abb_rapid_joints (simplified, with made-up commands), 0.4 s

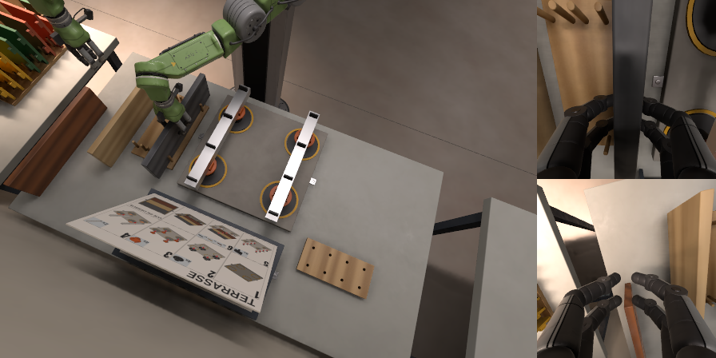R joints 27 -18 77 50 126 140 19, 450 -384 976, 0 0 -100, 17 98 0, 14, tips 18 -15 147, 18 15 147, -18 15 146, -18 -15 147. L joints -30 9 53 28 35 -109 -25, 516 -52 878, 0 0 -100, -1 100 0, 16, tips 18 16 146, 18 -16 146, -18 -16 146, -18 16 146. Torso joints 792. Base. Camera 852 389 1691, -33 -8 -94, -38 92 6
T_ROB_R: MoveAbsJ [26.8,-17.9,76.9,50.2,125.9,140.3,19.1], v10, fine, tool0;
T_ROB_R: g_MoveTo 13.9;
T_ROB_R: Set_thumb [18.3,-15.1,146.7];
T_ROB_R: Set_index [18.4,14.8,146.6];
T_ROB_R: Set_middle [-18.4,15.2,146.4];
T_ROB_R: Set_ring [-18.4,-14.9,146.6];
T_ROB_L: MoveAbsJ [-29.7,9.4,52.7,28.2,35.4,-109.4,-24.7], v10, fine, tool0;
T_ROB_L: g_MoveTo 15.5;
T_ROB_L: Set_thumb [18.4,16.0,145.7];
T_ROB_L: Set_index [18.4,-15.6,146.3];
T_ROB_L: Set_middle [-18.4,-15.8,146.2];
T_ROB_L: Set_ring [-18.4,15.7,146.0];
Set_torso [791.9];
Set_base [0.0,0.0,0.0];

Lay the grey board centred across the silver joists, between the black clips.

T_ROB_R: MoveAbsJ [26.9,-18.3,77.1,50.4,125.9,140.3,19.0], v10, fine, tool0;
T_ROB_R: g_MoveTo 14.2;
T_ROB_R: Set_thumb [18.3,-14.8,146.2];
T_ROB_R: Set_index [18.4,14.8,146.2];
T_ROB_R: Set_middle [-18.4,14.5,146.4];
T_ROB_R: Set_ring [-18.4,-15.2,146.7];
T_ROB_L: MoveAbsJ [-29.8,7.6,57.9,28.3,37.8,-114.3,-22.1], v80, fine, tool0;
T_ROB_L: g_MoveTo 0.5;
T_ROB_L: Set_thumb [18.2,-9.1,133.2];
T_ROB_L: Set_index [18.4,20.5,124.8];
T_ROB_L: Set_middle [-18.4,20.3,124.7];
T_ROB_L: Set_ring [-18.4,-20.6,124.6];
Set_base [0.1,0.2,0.0];
